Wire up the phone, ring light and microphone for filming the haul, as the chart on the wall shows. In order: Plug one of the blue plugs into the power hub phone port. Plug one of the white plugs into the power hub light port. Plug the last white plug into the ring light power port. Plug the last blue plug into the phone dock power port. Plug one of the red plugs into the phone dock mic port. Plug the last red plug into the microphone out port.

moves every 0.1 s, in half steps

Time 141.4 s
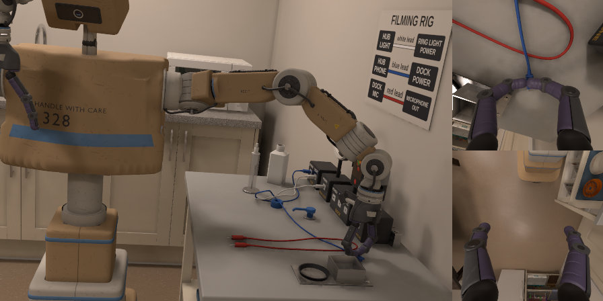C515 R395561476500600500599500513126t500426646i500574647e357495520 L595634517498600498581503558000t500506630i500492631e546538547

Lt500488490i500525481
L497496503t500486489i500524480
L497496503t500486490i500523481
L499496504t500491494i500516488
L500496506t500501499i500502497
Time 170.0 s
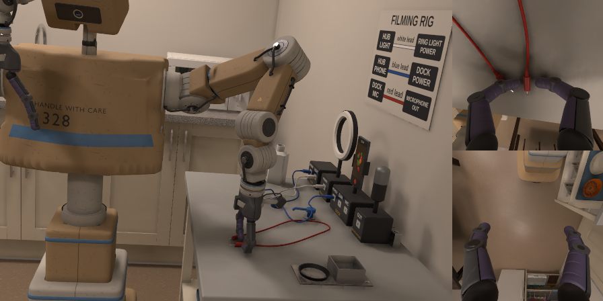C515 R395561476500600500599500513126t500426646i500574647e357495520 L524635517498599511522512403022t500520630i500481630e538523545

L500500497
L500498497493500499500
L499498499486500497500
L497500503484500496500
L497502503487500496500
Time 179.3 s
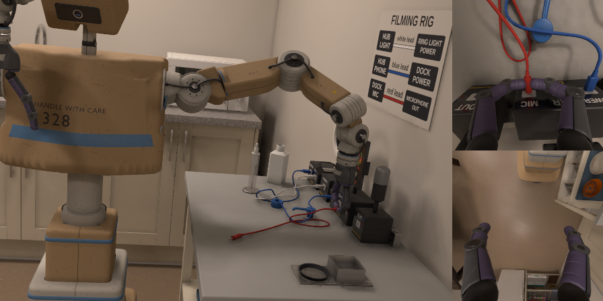C515 R395562476500600500599500513126t500426646i500574647e358496520 L594628572500600500490500600004t500511629i500490629e550534596

L516496504
L516498504
L511498503
hold
hold
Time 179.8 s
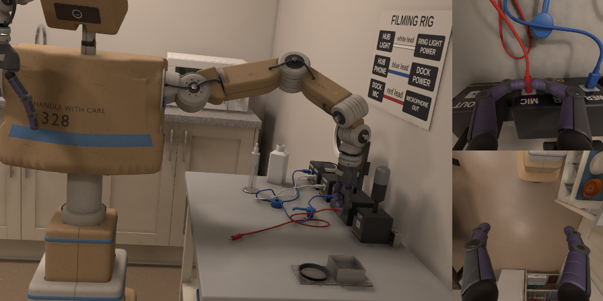C515 R395562476500600500599500513126t500426646i500574647e358496520 L595628572500600500490500600004t500511629i500490629e551534595

hold
L504496504
L500496503
L497496503
L493496501
hold
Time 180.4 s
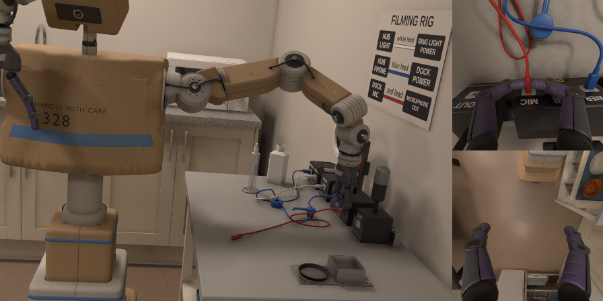C515 R395562476500600500599500513126t500426646i500574647e358496520 L595628572500600500490500600004t500511629i500490629e550534596

hold
hold
L496496501t500492495i500513492
L499496501t500500499i500501500
Lt500502500i500498500
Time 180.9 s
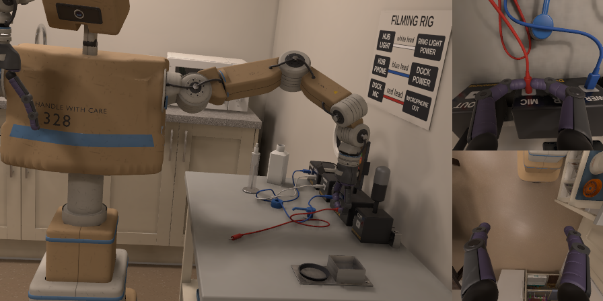C515 R395561476500600500599500513126t500426646i500574647e357496520 L595628572500600500490500600006t500512629i500490630e550533596

L497494503t500504500i500496500
L494476503t500507501i500492500
L490456499500504500500t500507500i500492500
L475452489500526500500t500503500i500495500
L456460476500548500500
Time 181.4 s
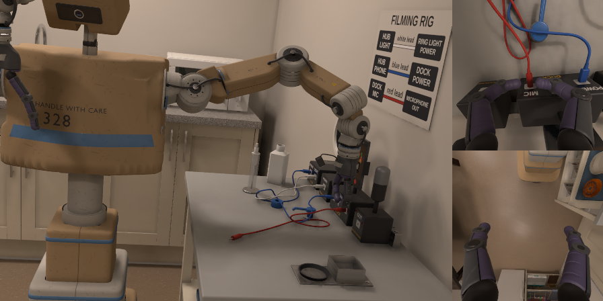C515 R395561476500600500599500513126t500426646i500574647e357496520 L593621570500600500498500600022t500520629i500481630e548529597

L442474467500562500500t500499501i500500501
L434488462499566501500
L429494457499568501500
L431496456500566500500
L431498459501564501500
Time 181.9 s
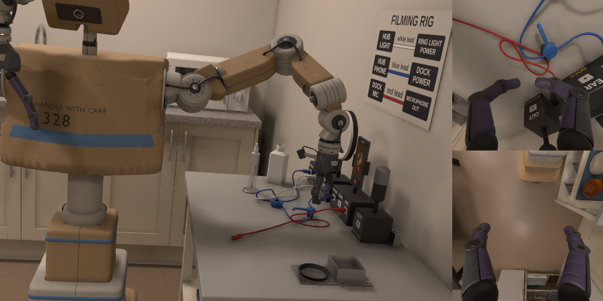C515 R395561476500600500599500513126t500426646i500574647e358496520 L576618559501600500556499583022t500519630i500481631e545522599

L429498460500566503500
L428498462499566501500
L427496463499566501500
L428498464500566500500
L427500463500568503500
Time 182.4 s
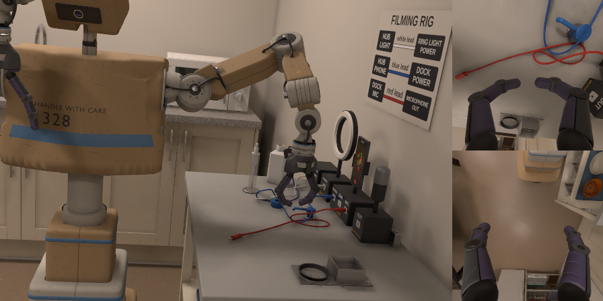C515 R395561476500600500599500513126t500426646i500574647e358496520 L559618550501600500591499540022t500519630i500481631e545521595

L427504463500566503500
L427508463499566501500e513512459
L427510460499568501500e514514449
L429510460500568500500
L431512459500566500500
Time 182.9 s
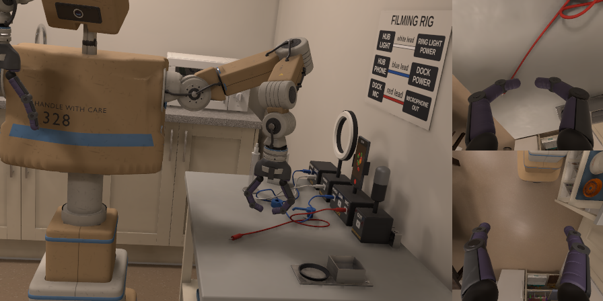C515 R395561476500600500599500513126t500426646i500574647e357495520 L538621538501600501596499472022t500519630i500481631e549524583

L434512459499564501500
L442512464499556501500
L449508472499546501500
L462504479499528501500
L472502486499514501500
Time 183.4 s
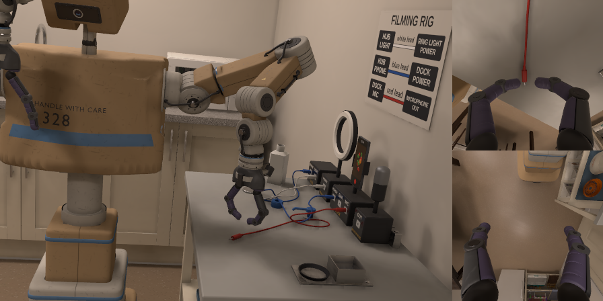C515 R395561476500600500599500513126t500426646i500574647e357495520 L524624529501600501574500433022t500519630i500481631e546522565

L486500494
L494498500
hold
hold
hold
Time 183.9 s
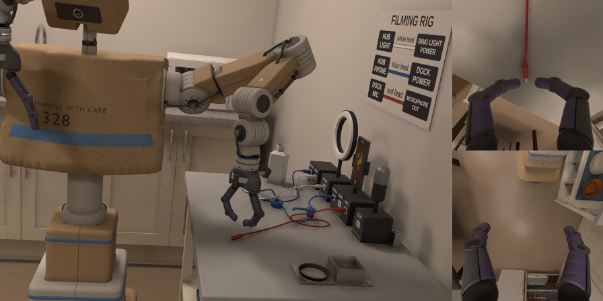C515 R395561476500600500599500513126t500426646i500574647e357495520 L522625528500600500572500430022t500519630i500481631e546522564

L497510503
L497522506
L497532508
L497534508500498500500
L499532507
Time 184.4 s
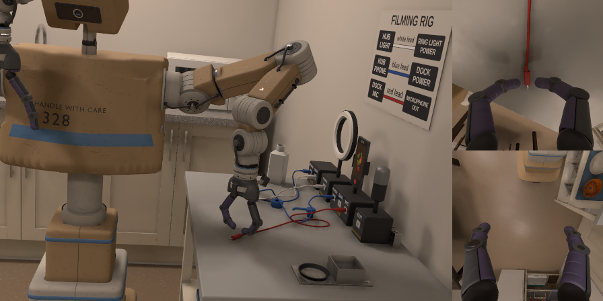C515 R395561476500600500599500513126t500426646i500574647e357495520 L522631528500600500572500431022t500519630i500481631e547525561

L499524504
L497514503
L496508501
hold
hold
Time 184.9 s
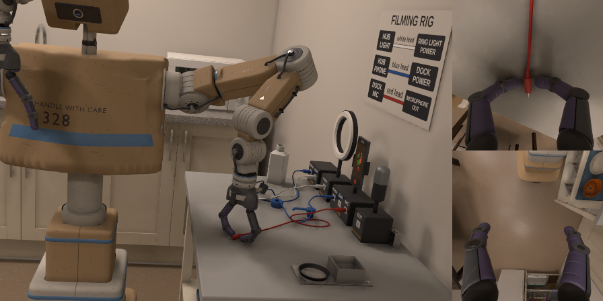C515 R395561476500600500599500513126t500426646i500574647e357495520 L521636529500600500572500431021t500519630i500482631e547528558

hold
Li500499500
hold
hold
Lt500495500i500505500
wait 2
Lt500497500i500505500
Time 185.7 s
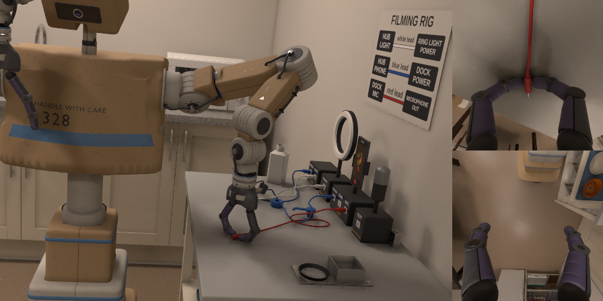C515 R395561476500600500599500513126t500426646i500574647e357495520 L521636529500600500572500431012t500515630i500485630e547528558

Li500505500
Lt500497500i500505500
Lt500499499i500504498
Lt500492494i500513491
Lt500486490i500522484
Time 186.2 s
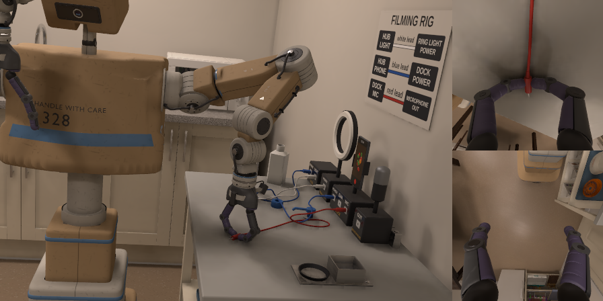C515 R395561476500600500599500513126t500426646i500574647e357495520 L521636529500600500572500431006t500512629i500490629e547528558

Lt500485489i500523483
L499488501t500484490i500523484
L499472501500498500500
L501466499500490500500
L510468496500476500500
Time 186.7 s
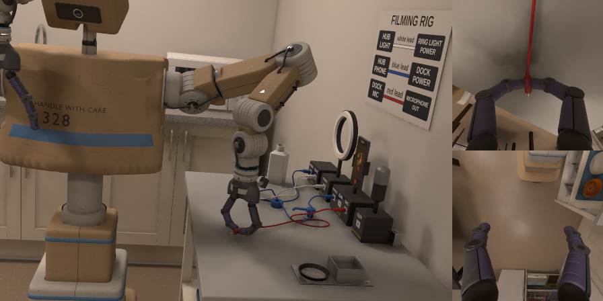C515 R395561476500600500599500513126t500426646i500574647e357495520 L522631528500600500576500435004t500511628i500490629e547526561

L520472489500464500500
L526476483500456500500
L530480479500452500500
L533482479501452499500
L534484480500452497500
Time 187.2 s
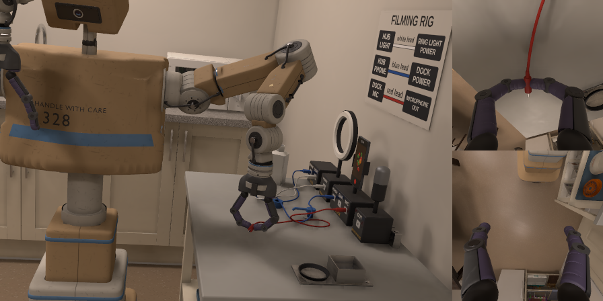C515 R395561476500600500599500513126t500426646i500574647e357495520 L530626523500600501596500472004t500511628i500490629e547524564

L534486480499452499500
L535488482499452499500
L538488485500454500500
L540490489500454500500
L541490493499452499500
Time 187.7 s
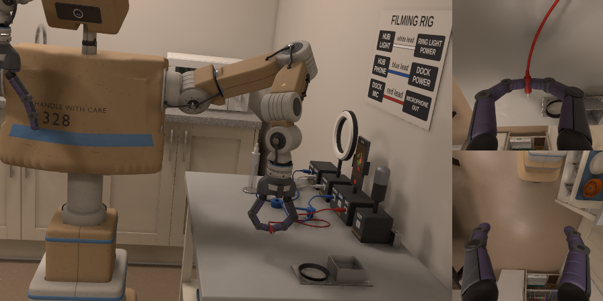C515 R395561476500600500599500513126t500426646i500574647e357495520 L540624519499600500599501512004t500511628i500490629e547525565

L541492499500454497500
L541492502501454499500
L542494506500452500500
L540494509499452499500
L540496511500454497500
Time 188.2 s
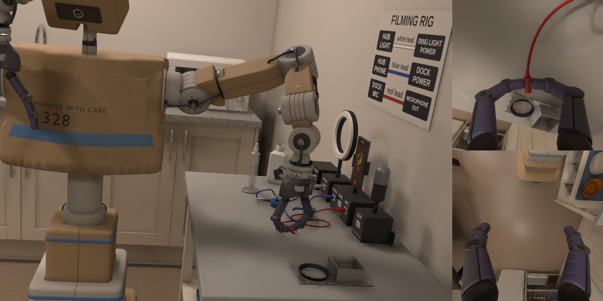C515 R395561476500600500599500513126t500426646i500574647e357495520 L553623519500600500582500558004t500511628i500490629e549527567

L541496513500454497500
L540496514499454499500
L537496517500454500500
L538496519501452499500
L537498520500454497500
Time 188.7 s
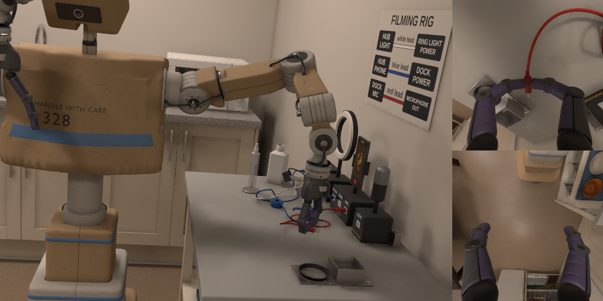C515 R395561476500600500599500513126t500426646i500574647e357495520 L564623523500600500549500587004t500511628i500490629e551531570

L537498523499452499500
L535498524500452500500
L535500527501452499500
L532500527500454497500e501504507
L532498530499456499500e501502510
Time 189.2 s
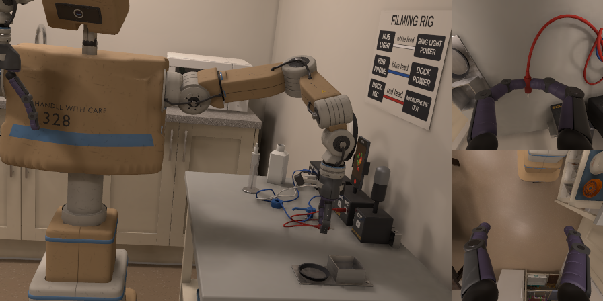C515 R395562476500600500599500513126t500426646i500574647e357495520 L575624529500600500506500600004t500511628i500490629e552534574

L534498537500456500500e503506511
L539502551501466499500e501504518
L546508569501484499500e501504530
L546508572
L544508561
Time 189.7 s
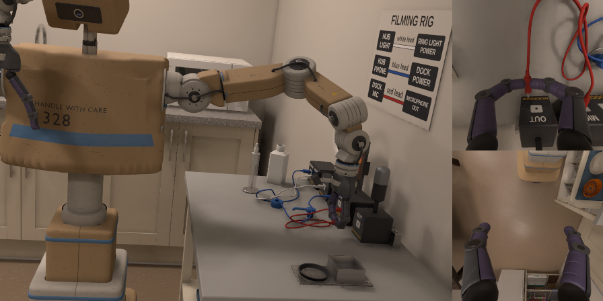C515 R395561476500600500599500513126t500426646i500574647e357495520 L587626544500600500486500599004t500511628i500490629e553536581

L532506538
L521502518
L510500507
hold
hold
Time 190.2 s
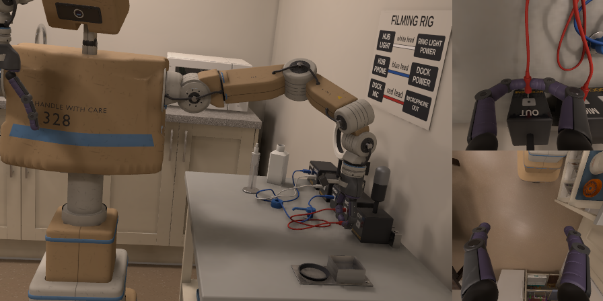C515 R395562476500600500599500513126t500426646i500574647e357495520 L592628547500600501487499599004t500511628i500490629e553537581

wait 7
L494494503
hold
hold
L496496504
hold
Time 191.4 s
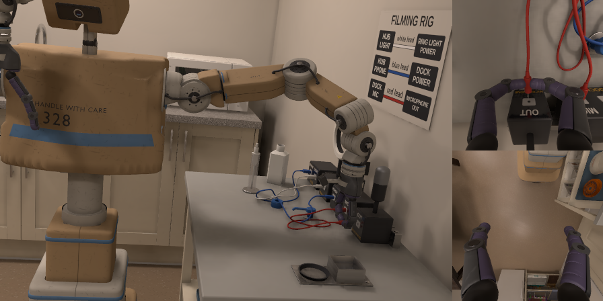C515 R395561476500600500599500513126t500426646i500574647e357495520 L592627547500600501487499599004t500511628i500490629e553537581

hold
L501498504499500501500
L507498507
L508498506497502500500
L507496504
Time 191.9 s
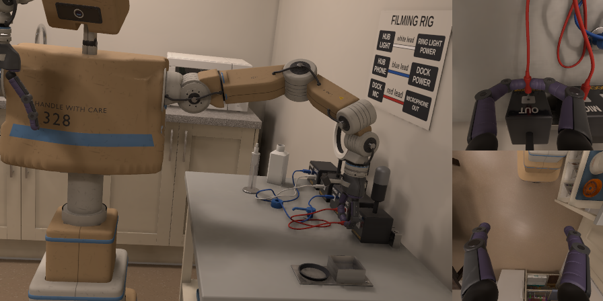C515 R395561476500600500599500513126t500426646i500574647e357495520 L594628548499600499488501599004t500511628i500490629e553537580

L504496504500500500500
L501496504
L504496504
L506496506
L506496506
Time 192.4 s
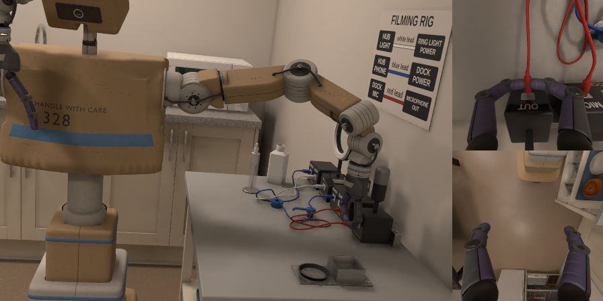C515 R395561476500600500599500513126t500426646i500574647e357495520 L596628548499600500487500599004t500511628i500490629e553538578

L507496504t500486491i500524483
L508496506
L508496506
L510494504
L511494506
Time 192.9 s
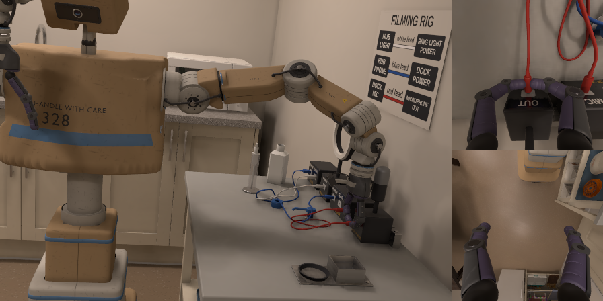C515 R395561476500600500599500513126t500426646i500574647e357495520 L597628548499600500487500599004t500511629i500490629e553538576

L513496504
L514496506
L511496506
hold
hold
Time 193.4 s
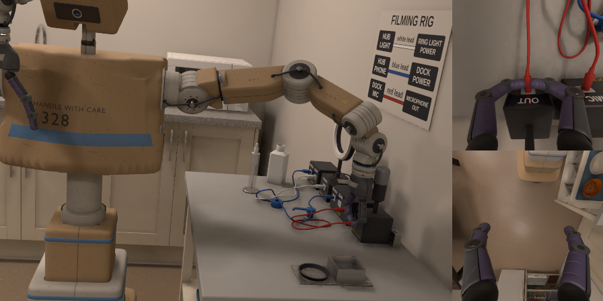C515 R395562476500600500599500513126t500426646i500574647e358495520 L598628548499600500487500599004t500511629i500490629e553538574

hold
L503496506
L499496504
L496496504
L493496504
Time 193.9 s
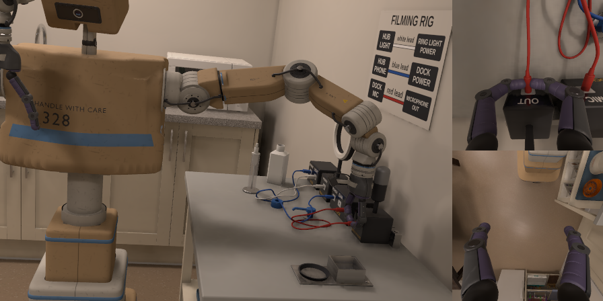C515 R395561476500600500599500513126t500426646i500574647e358495520 L598628548499600500487500599004t500511629i500490629e553538575

hold
L493496504
hold
hold
L496496504t500489493i500519488
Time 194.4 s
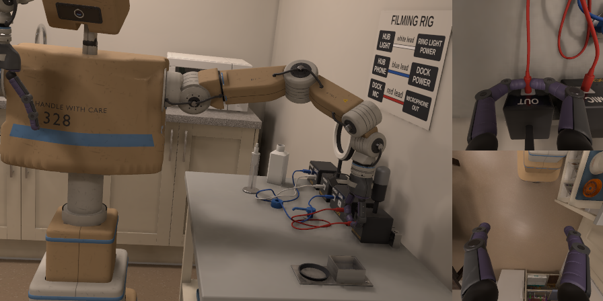C515 R395561476500600500599500513126t500426646i500574647e357495520 L598628548499600500487500599004t500511629i500490629e553538576

Lt500496498i500507497
Lt500501500i500499500
L496494504t500503500i500497500
L494480503t500505500i500496500
L492460503t500508500i500493500
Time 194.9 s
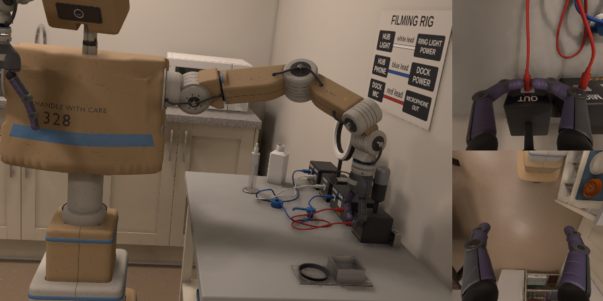C515 R395561476500600500599500513126t500426646i500574647e357495520 L598625548499600500487500599013t500516629i500486630e553537576

L483440506t500505500
L473428510t500502500i500496500
L453430518t500500501e481448541
L435438528501500499500e473438558
L425450535e469446562
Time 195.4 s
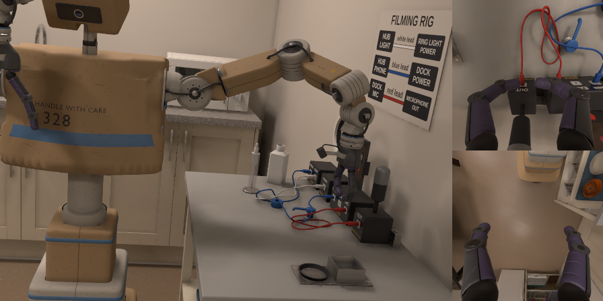C515 R395561476500600500599500513126t500426646i500574647e357495520 L589610551501600499487501599022t500519630i500481630e549525587

L422454535e466450556
L431462529e466456542
L442468524e472466531
L460478517
L475484511
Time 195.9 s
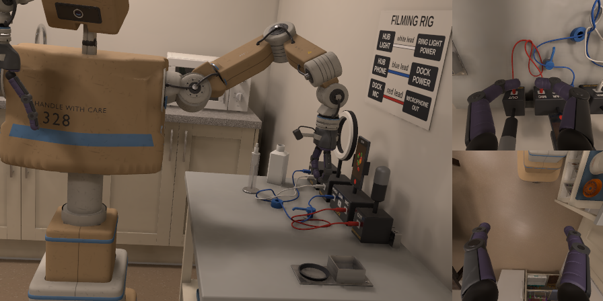C515 R395561476500600500599500513126t500426646i500574647e358495520 L573601558501600500487500599022t500519630i500481630e540514600

L486492506
hold
L496496501500498500500
hold
L497498503500500500500
hold
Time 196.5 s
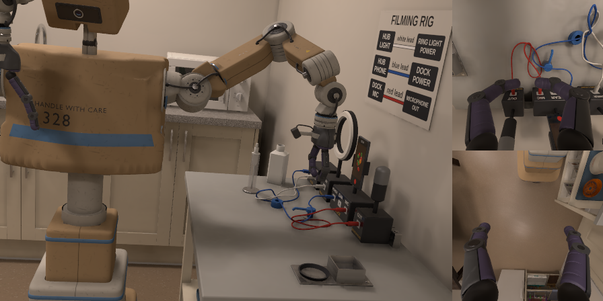C515 R395561476500600500599500513126t500426646i500574647e357495520 L572601559500600500486500599022t500519630i500481630e539514601

hold
hold
hold
hold
hold
